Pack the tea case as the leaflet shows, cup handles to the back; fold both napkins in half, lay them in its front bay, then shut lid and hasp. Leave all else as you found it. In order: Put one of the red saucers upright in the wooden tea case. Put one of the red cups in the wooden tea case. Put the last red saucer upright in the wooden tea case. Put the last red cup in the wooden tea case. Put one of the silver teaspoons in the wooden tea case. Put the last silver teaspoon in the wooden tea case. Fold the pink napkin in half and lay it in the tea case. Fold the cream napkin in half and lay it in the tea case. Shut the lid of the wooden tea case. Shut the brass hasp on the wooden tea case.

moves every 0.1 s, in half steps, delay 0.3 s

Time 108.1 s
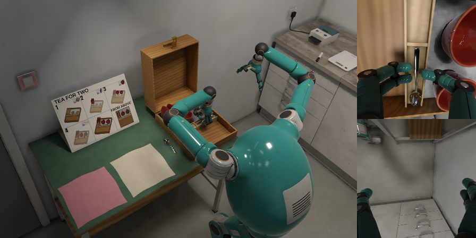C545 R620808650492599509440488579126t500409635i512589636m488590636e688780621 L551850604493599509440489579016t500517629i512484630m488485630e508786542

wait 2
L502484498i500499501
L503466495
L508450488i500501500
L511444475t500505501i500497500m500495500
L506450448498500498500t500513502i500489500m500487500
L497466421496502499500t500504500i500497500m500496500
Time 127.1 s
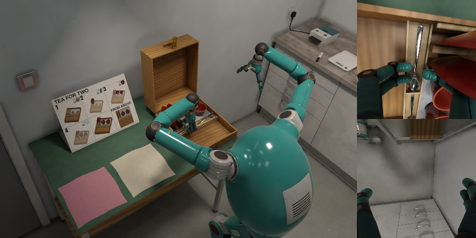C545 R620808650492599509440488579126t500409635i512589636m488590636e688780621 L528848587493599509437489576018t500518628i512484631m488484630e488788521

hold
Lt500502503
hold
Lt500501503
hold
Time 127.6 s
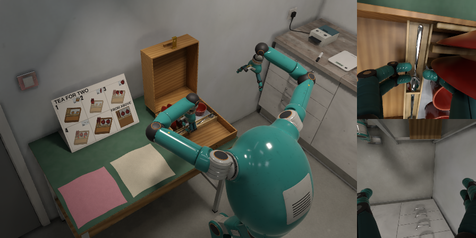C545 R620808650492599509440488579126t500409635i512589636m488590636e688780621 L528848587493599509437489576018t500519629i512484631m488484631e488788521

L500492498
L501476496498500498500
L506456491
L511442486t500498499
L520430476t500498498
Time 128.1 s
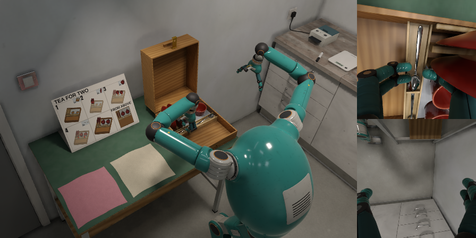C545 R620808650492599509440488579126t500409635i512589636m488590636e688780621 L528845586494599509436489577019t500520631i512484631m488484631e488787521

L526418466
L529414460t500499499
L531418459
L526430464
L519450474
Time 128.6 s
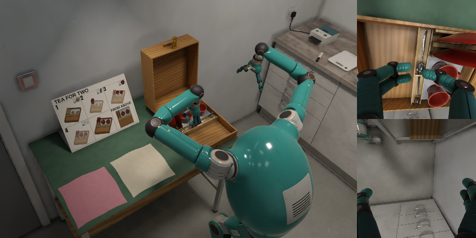C545 R620808650492599509440488579126t500409635i512589636m488590636e688780621 L534825579494599509437489577017t500518630i512484631m488484631e488776518

L511472486
hold
L500498500
hold
hold
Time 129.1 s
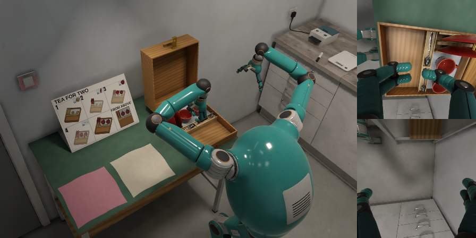C545 R620808650492599509440488579126t500409635i512589636m488590636e688780621 L538813573494599509436490577017t500518630i512484631m488484631e489770517

Lt500503504i500496504m500496504
Lt500517513i500482513m500482513
Lt500539518i500461518m500461518
Lt500549513i500450512m500450512
Lt500539504i500462504m500462504
Lt500522498
Lt500510497i500490498m500490498
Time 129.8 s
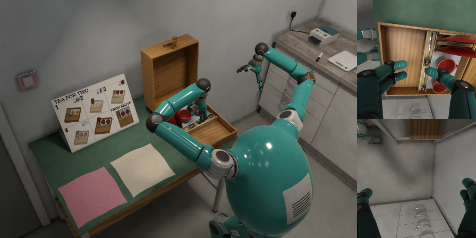C545 R620808650492599509440488579126t500409635i512589636m488590636e688780621 L538813573494599508436490577066t500542646i512459647m488459647e489770517

hold
Lt500503499m500496499
Rt500500501
Rt500503503i500497502m500497502
Rt500509506i500492506m500492506
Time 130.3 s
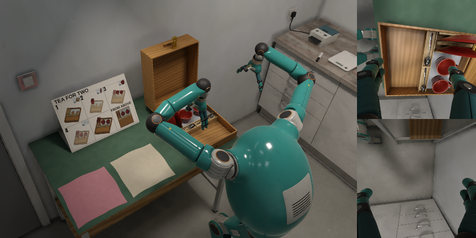C545 R620808650492599509440488579126t500409635i512589636m488590636e688780621 L538813573494599508436490577126t500574646i512427647m488427647e489770518

Rt500513509i500487509m500487509
Rt500513508i500487508m500487508
Ri500490506m500490506
hold
Rt500502501
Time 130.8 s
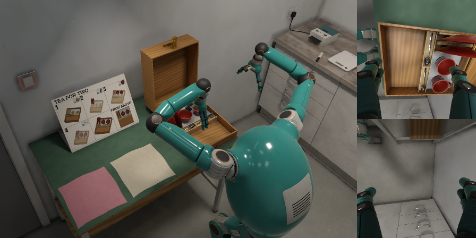C545 R620808650492599509440488579126t500418642i512582642m488582642e688780621 L538813573494599508436490577126t500575645i512426647m488426647e489770518

hold
R495500497500496500500t500505500i500495500m500494500 L492500502t500494500i500506500m500506500
R482500491500484500500t500505500i500495500e489494504 L473500509498506500500t500488500i500512500m500512500
R466498482502470498500t500510500i500490500m500490500e478498511 L448500516498514498500t500488500
R448498474502456498500t500511500i500489500m500489500e464496515 L425498523495520497500t500490499i500510499m500510499e485506476
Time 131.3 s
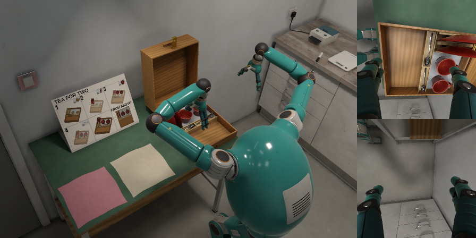C545 R620808650492599509439488579126t500425646i512574647m488574647e688780621 L538813573494599508437490577126t500575645i512426647m488426647e489770517

R434500466502446498500t500510500i500489500m500488500e455494519 L408496528496522499500t500493500i500510500m500511500e491500485
R428498463502442498500t500508500i500490500m500489500e447492521 L402492532496520499500t500494500i500511500m500511500e491504484
R428500463502440498500t500506500i500490500m500489500e442488518 L402496530496516499500t500495500i500512500m500512500e493506493
R432498465502440498500t500505500i500489500m500488500e444488517 L400500532498516498500t500494500i500511500m500511500e495508495
R436498466502440498500t500506500i500489500m500488500e445488513 L404510531498518500500t500493500i500511500m500511500
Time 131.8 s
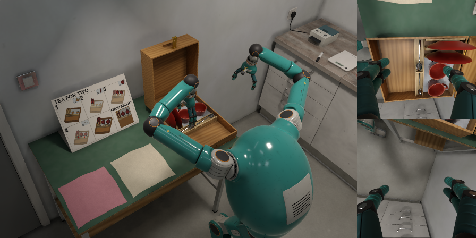C545 R607807643491599507414489551102t500439646i512559647m488558647e677779625 L520813579497600505449494586099t500560645i512443647m488444647e486772512

R437498468502440498500t500507500i500489500m500488500e443488511 L412530530498518500500t500492500i500512500m500512500
R435500468502440498500t500508500i500489500m500489500e439492510 L421554526498516500500t500491500i500505500m500505500
R432502466502440498500t500509500i500496500m500495500e438490508 L435574521496516501500t500491500i500505500m500505500
R432496465502440498500t500509500i500495500m500496500e433488503 L449574518498514500500t500491500i500503500m500503500
R434498464502440498500t500509500i500496500e431490501 L464562513500512500500t500491500
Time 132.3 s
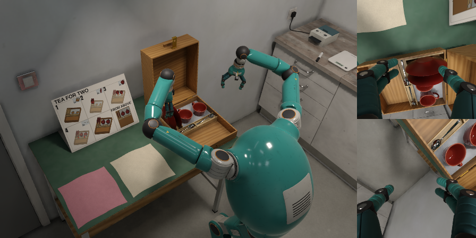C545 R589807634491600504400492495077t500448646i512544647m488542647e661776629 L493817587499600502463498593073t500550646i512460647m488460647e486776513

R432500465502442498500t500508500e435486499 L477542509500508500500t500497499i500505499m500505499
R432500465502442498500t500503499i500494499m500495499e429488494 L491520504t500499500i500501500m500501500
R434498464504440497500i500499500m500499500e431494491 Lt500496500i500503500m500503500
R434500464504440497500t500502500e432486487 Lt500498500i500499500m500499500
R434500466502440498500t500502500e436484484 Lt500498500
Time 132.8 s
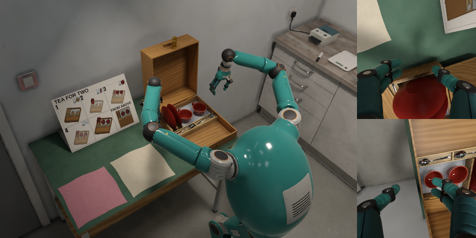C545 R570807624493600500419495441059t500461646i512537647m488536647e642772628 L482833590500600500473500596058t500539645i512465646m488465646e486783516

R437500468502440498500i500501500m500501500e435490480
R439500467502440498500e435498478
R432498465502440498500e429498471
R427500461502440498500e424496464
R429500463502442498500e429484459
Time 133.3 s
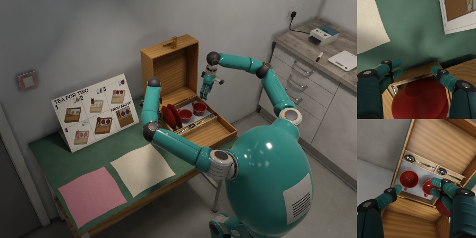C545 R552807614497600499465498406056t500463645i512536647m488535647e622770623 L482833590500600500473499596056t500537645i512464646m488464646e486783516

R439500467502448498500e441480459
R454498474502458500500
R470502483502472500500
R486500493
R496498499500496502500
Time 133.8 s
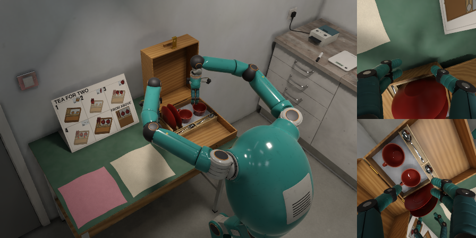C545 R534806605500600499517499402056t500463645i512536647m488536647e604767612 L482833590500600501473499596056t500537645i512464646m488464646e486782515

hold
hold
hold
B500502501
B500505503
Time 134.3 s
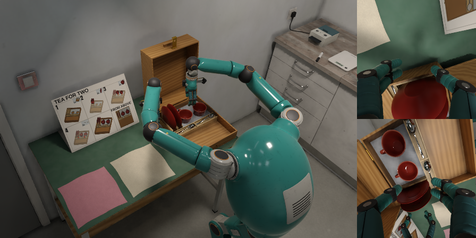C545 R531806603500600500527500404056t500463645i512536647m488536647e602767611 L482833590500600501473499596056t500537645i512464646m488464646e486782515

B500509504
B500513506
B500516508
B499518509
R500500500 B499521510
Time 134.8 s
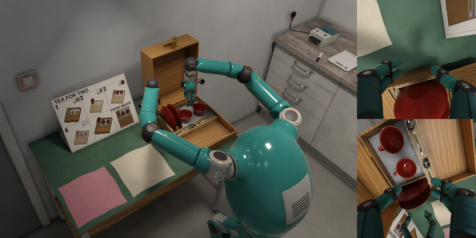C545 R527806600499600500528500404056t500463645i512536647m488536647e598767608 L478833586500600500472499596056t500537645i512464646m488464646e483782512

B499524512
B500526513
B500528514
B499531515
B499533517
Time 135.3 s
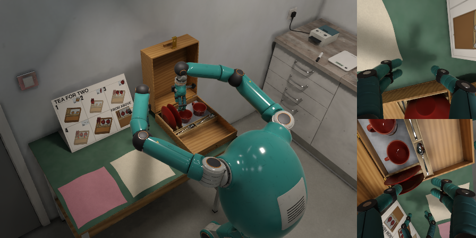C545 R513806588500600500532500405056t500463645i512536647m488536647e584767600 L465833572500600501468499595056t500537645i512464646m488464646e473782498

B499534517
B499535518
B499537518
B499538519
B499538519
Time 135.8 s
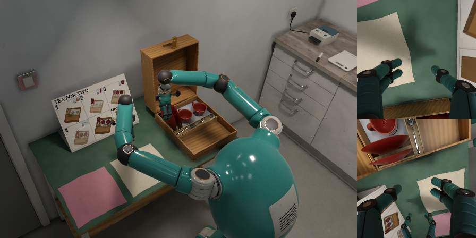C545 R491806568500600499539500408056t500463645i512536647m488536647e563767586 L444833548500600501461499592056t500537645i512464646m488464646e459782477

B499538519
B499538519
B498538519
B498537518
B499536518
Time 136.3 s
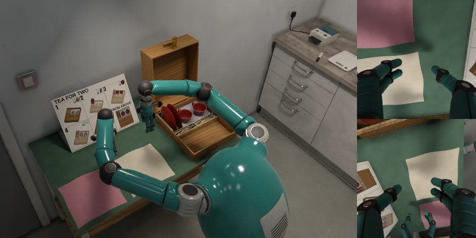C545 R472806547500600500545500411056t500463645i512536647m488536647e541767568 L427833524500600501455499589056t500537645i512464646m488464646e445782452

B499535518
B499534517
B499532515
B500530515
B500527514
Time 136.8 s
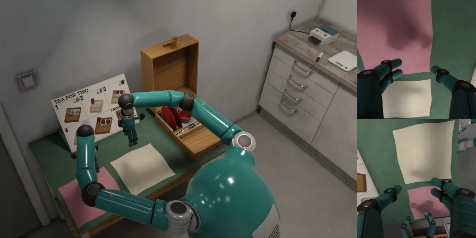C545 R453806524500600500551500414056t500463645i512536647m488536647e521767549 L410833498500600501449499586056t500537645i512464646m488464646e433782427

B499525513
B499523511
B500520509
B500516508
B500513507
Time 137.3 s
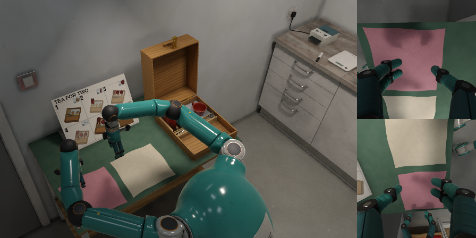C545 R441806505500600500555500417056t500463645i512536647m488536647e507767535 L399833478500600501445499583056t500537645i512464646m488464646e425782408

B500511506
B500508504
hold
hold
hold
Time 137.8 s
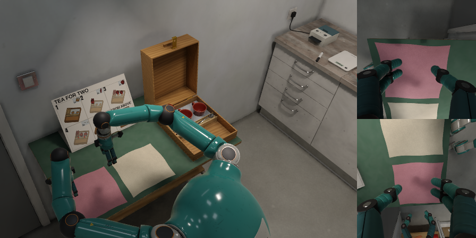C545 R435806497500600500557500418056t500463645i512536647m488536647e500767528 L394833468500600501443499582056t500537645i512464646m488464646e422782399

R502524500 L504518501
R502554498 L504536499
R502580500 L504542499
R502596502 L504534501498500500500
R504604501e501550516 L504522501
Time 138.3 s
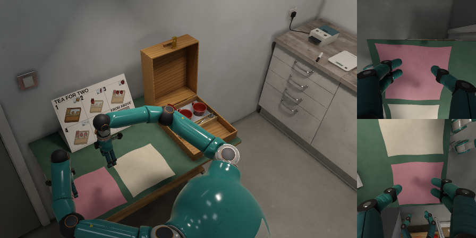C545 R435812497500600500557500418056t500463645i512536647m488536647e500770529 L394837468500600500443500582056t500537645i512464646m488464646e422784399

R504600499
R502580500
R502558500
R502530500
hold
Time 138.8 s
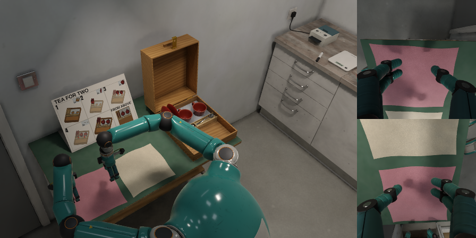C545 R436838497500600500557500418056t500463645i512536647m488536647e501784533 L395842468499600499443500582056t500537645i512464646m488464646e422786399

hold
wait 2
R498500500
L500500498
hold
hold
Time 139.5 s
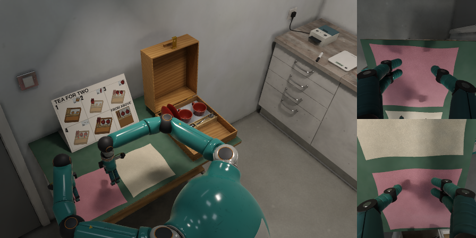C545 R436842497500600499557500418056t500463645i512536647m488536647e501786533 L395842468499600499443500582056t500537645i512464646m488464646e422786399

hold
R499512496 L498514498
R496538493 L495538495502500498500
R496556491 L495554493
R496558491 L496556493
R497544495502500500500 L499544496
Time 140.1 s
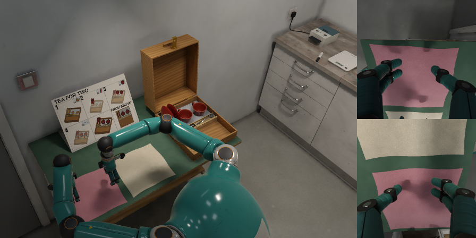C545 R436844496500600499557500418056t500463645i512536647m488536647e500788533 L395844468500600500443500582056t500537645i512464646m488464646e421788398

R500528498 L500526498
R500516500500500500500 L500514498
R500516500 L500510500
R500516500 L500510502
L498510500
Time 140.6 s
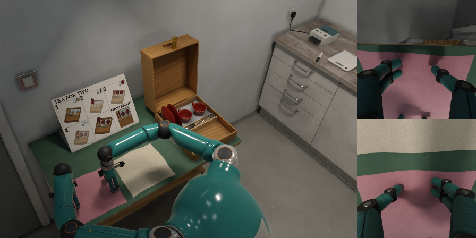C545 R435855495500600500557500418056t500463645i512536647m488536647e499794531 L394855466500600500443500582056t500537645i512464646m488464646e421793397

L498508500
L498510500
Rm500501501 L498512500
L498514500i500500501
Lm500500501
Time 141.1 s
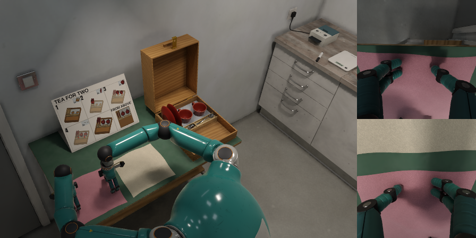C545 R435855494500600500557499418056t500462645i512536646m488536646e499794531 L394857466500600500443500582056t500537645i512464646m488464646e421794397

R500516502
Rt500501500 Lm500500501
hold
Rm500502501
Ri500501501 L498514500500500500500
Rt500502501
Rt500504500i500498500m500498500 L498514500500500498500t500497500i500503500m500503500
Rt500511498i500492499m500492499 Lt500489498i500509499m500509499
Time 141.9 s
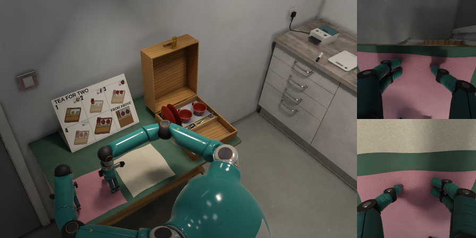C545 R435855494500600499557499418056t500462645i512536646m488535646e499794531 L394857466501600499443501582056t500537645i512464646m488464646e422794398

R500516500500500498500t500519496i500485498m500485498 Lt500482496i500514498m500514498
Rt500521495i500484497m500484497 Lt500480495i500517497m500516497
Rt500525492i500479495m500479495 Lt500478494i500522496m500517496
R497514507t500515496i500484497m500481497 L496512503t500509503i500505501m500496501
Rt500507499i500491499m500484498 Lt500507504i500500501m500496502
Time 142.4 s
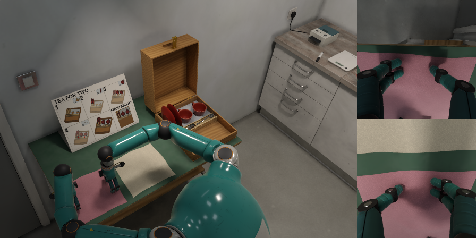C545 R435856494501600499558499418042t500472644i512530645m488532646e499794531 L394858466502600499443502582040t500526643i512465646m488472645e422794398

Rt500499503i500498502m500490500 Lt500513505i500503502m500492503
Rt500496504m500493501 Lt500499501i500501501m500501501
Rt500495503i500502502m500495501 Lt500491498i500508499m500508499
Rt500495503i500502502m500496501 Lt500482494i500515497m500514496
Rt500496502i500503502 Lt500482493i500516496m500516495
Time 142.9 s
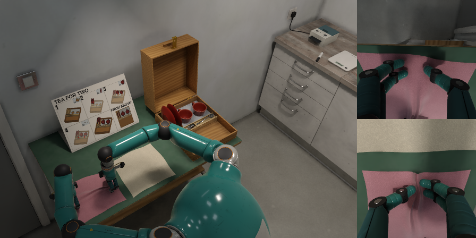C545 R435856494501600498558498418011t500489640i512514643m488520644e499794531 L394857466502600498443502582033t500522644i512469646m488476646e422794398

Rt500496502m500497501 Lt500483492i500520495m500518494
Rt500495502i500504502m500498501 Lt500490496i500517496m500511497
Rt500494502i500505501m500499501 Lt500497500i500508499m500505500
Rt500496502i500503501m500502501 Lt500498501i500503501m500503501
Rt500502500i500498500m500497500 Lt500498501
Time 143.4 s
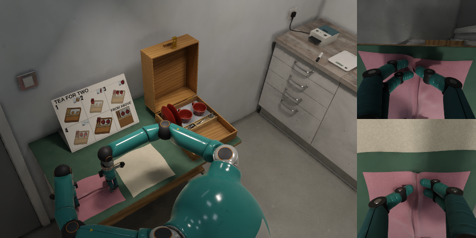C545 R435856494501600498558498418015t500485643i512515645m488521645e499794531 L394858466502600499443502582002t500505638i512483642m488490641e422794398

Rt500508497i500493498m500492498 Lt500498501i500501501m500503501
Rt500513495i500489497m500488497 Lt500500502i500500501m500501501
Rt500515494i500487496m500486496 Lt500499501i500501501m500502501
Rt500516492i500485494m500482494 Lt500496499i500504500m500505499
Rt500513494i500487495m500482495 Lt500492497i500506499m500507498
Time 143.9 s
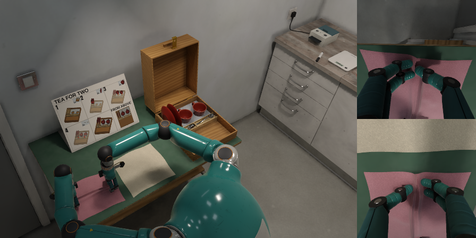C545 R435856494501600498558498418012t500488642i512515645m488520645e499794531 L394858466501600499443501582001t500506641i512485644m488490644e422794398

Rt500513494i500485495m500486496 Lt500485492i500513496m500514495
Lt500483490i500515494m500516493
Rt500514493i500484494m500487495 Lt500483490i500515494m500517493
Ri500483493m500486494 Li500515494
Rt500515491
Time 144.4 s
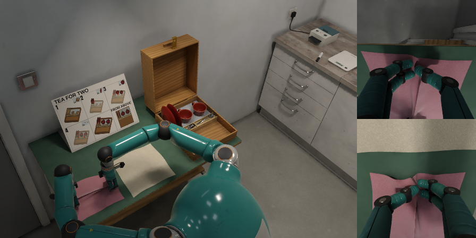C545 R435856494501600499557499418000t500497640i512509644m488511644e499794531 L394858466501600499443501582000t500504641i512486644m488491644e422794398

hold
Lt500483490
hold
R499502506 L496502499
R499486506502500502500 L498486498
R501468504m500486494 L498470498500500502500
R502458502i500483493 L500460498t500487493i500510496m500516493
R500448500500502502500 L500448500500500502500t500488494
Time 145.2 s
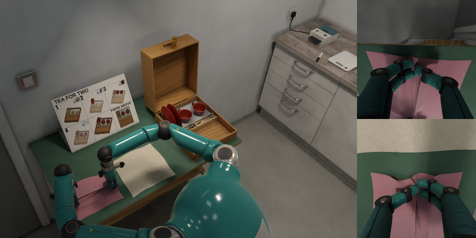C545 R435855494501600500557499418000t500497641i512508644m488509643e499794531 L394856466502600499443502582000t500500639i512492642m488493644e421793398

R500438500t500516491 L500438500
R500428500i500483492 L500428500t500487493i500508497m500513494
R500422500m500487494 L500420498500500500500t500487492i500510496m500513494
R500416500e498448492 L500416498
R502416502 L502416500t500486491i500511495m500514493
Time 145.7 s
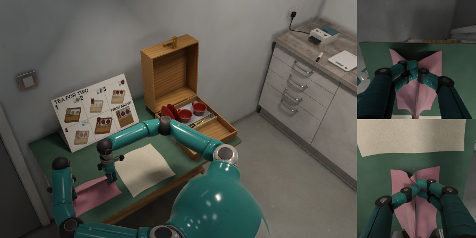C545 R435839494499600500557501418000t500497641i512508645m488508644e499786532 L394841466500600500443500582000t500497640i512495642m488498643e421786397

R512420508t500517490 L513422504
R527428515500496498500 L531428510500496500500m500514493
R546444528500492498500i500482492 L554446518500492500500
R563468539500488500500 L574470522498490500500
R570488545500488500500m500486494 L585488526498488500500i500511495m500515493e505478507
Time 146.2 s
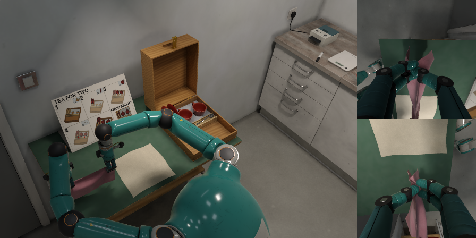C545 R438816496500600500558500418000t500497641i512508645m488508644e501773532 L397818467500600500442500581000t500497640i512496643m488499643e423775399

R572496547500488498500e563496559 L589498527500486500500e504474511
R574498546500488498500 L589502527500486498500t500485490e507482513
R574500545500488500500t500518490i500482491 L589502527500488498500t500484490m500515492e507490525
R574502545500488498500 L589502529500488500500
R574500546500486498500m500486493 L589504529500486500500
